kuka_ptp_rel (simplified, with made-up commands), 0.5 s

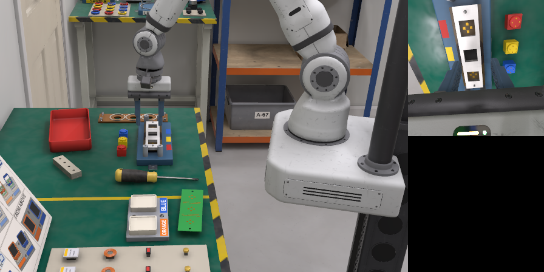R joints 2 29 122 0 29 72, 502 -18 76, 1 0 -100, 96 27 1, 48. Torso joints 500. Base. Camera 135 1241 691, 15 -88 -45, -98 -19 4

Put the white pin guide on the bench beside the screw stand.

PTP_REL {A1 -0.21, A2 2.94, A3 1.59, A4 -0.03, A5 -4.57, A6 0.23}
